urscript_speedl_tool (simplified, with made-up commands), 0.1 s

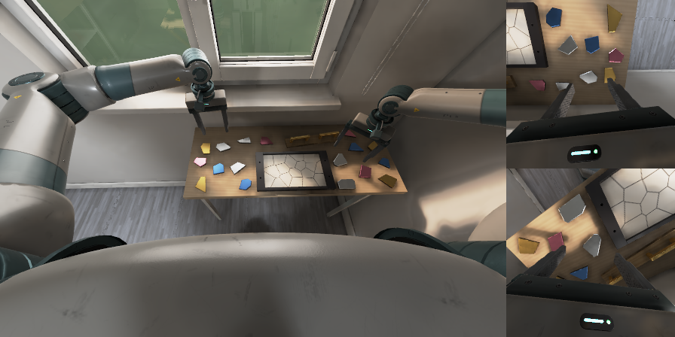R 419 605 406, 0 100 -1, -79 1 62, 120. L -157 539 466, 0 100 0, -99 0 -16, 82. Base. Camera 700, 0 88 47, 100 0 0

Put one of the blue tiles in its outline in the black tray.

right: speedl(in_tool([0.000, 0.002, 0.117, -0.06, -0.03, -0.01]), a=5)
right: rq_move(96)
left: speedl(in_tool([0.140, 0.074, 0.166, 0.00, 0.01, -1.29]), a=5)
left: rq_move(91)
set_base([0.000, 0.000, 0.00])
